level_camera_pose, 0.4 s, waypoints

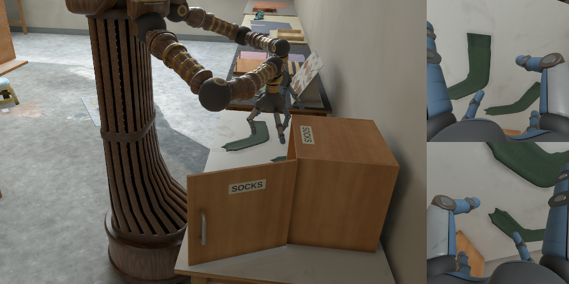R 252 711 1488, 0 100 0, 96 0 28, 110, tips 0 -65 179, 144 0 160, 0 65 179, -143 0 160. L 331 711 1800, 0 100 0, 64 0 77, 110, tips 0 65 179, 146 0 158, 0 -65 179, -146 0 158. Base. Camera 1655, 1 46 89, 100 -2 0
R563678622500600500596500528110t500500500i500500500m500500500r500500500 L583678700500600500564500577110t500500500i500500500m500500500r500500500 B500500500

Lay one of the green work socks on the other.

R563679622501600500596499528110i504500496r496500496 L583679700500600500564500577110
